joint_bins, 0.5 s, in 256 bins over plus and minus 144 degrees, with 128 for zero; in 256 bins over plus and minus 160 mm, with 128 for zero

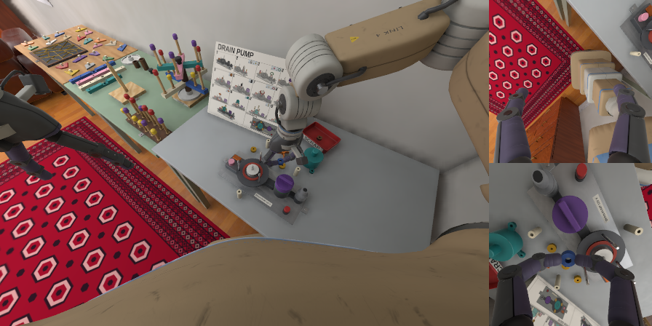R joints 106 18 -112 111 -70 7 82, 332 -185 117, 1 0 -100, -16 99 0, 15, tips 0 -19 130, 0 13 131. L joints 151 39 -122 131 -67 41 -93, 266 240 308, 0 0 -100, 0 -100 0, 126, tips 0 75 146, 0 -74 147. Torso joints 569. Base. Camera 68 -41 567, 53 -6 -84, -15 -99 -2

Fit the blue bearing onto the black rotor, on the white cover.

128 129 128 129 128 128 128 1 128 128 128 128 128 128 128 127 128 128 128 128 129 255 128 128 128 128 128 128 128 135 146 132
